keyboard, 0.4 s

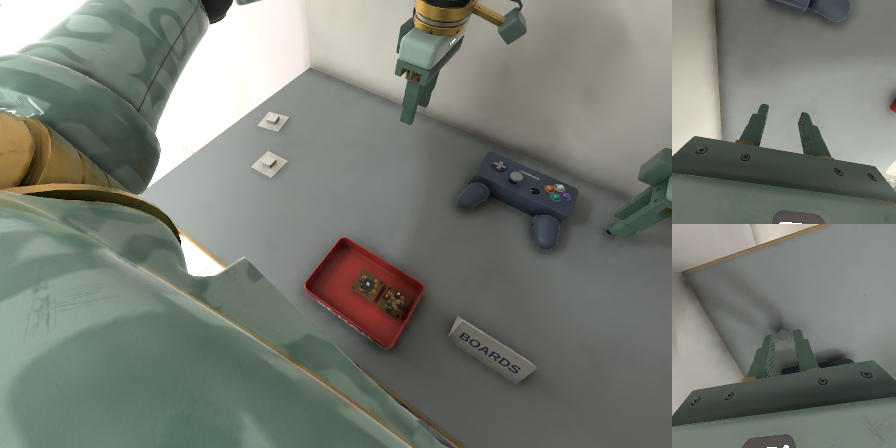R 440 365 230, 0 100 -1, -60 -1 -80, 27. L 130 293 405, 0 100 1, -59 1 -81, 43. Base. Head 42 58. Camera 397, 0 85 53, 100 0 0

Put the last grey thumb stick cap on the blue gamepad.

R> f13 e1
